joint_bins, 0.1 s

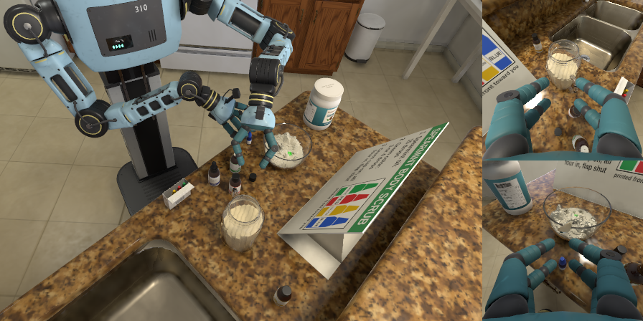R joints 26 -7 -61 99 4 -63 110, 431 225 990, 53 63 -56, 76 -64 0, 19, tips 19 -19 130, 19 17 130, -19 17 129, -19 -17 129. L joints 57 47 -51 105 61 -58 102, 603 119 1084, 61 -47 -64, -61 -79 0, 37, tips 19 26 131, 19 -27 131, -19 -27 131, -19 27 131. Torso joints 751. Base. Camera 954 -166 1681, -49 35 -80, 50 86 7

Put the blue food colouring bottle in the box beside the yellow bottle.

128 128 128 127 128 128 128 41 128 126 129 128 132 129 128 131 129 128 124 129 128 128 128 128 128 128 128 85 128 128 128 128 128 128 128 128 128 128 128 128 128 128 128 128
